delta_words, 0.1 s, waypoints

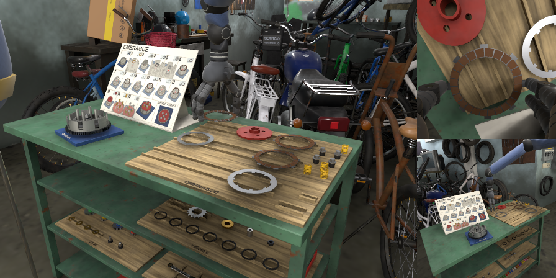R 32 335 1091, -1 100 1, -88 0 -47, 129, tips 0 -76 177, 15 72 178, -15 78 178. Base. Camera 403, 0 37 93, 100 0 0

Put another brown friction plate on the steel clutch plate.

R right 1 up 5 cw 1 close 14t500504501i500493501m500500500 B500500500
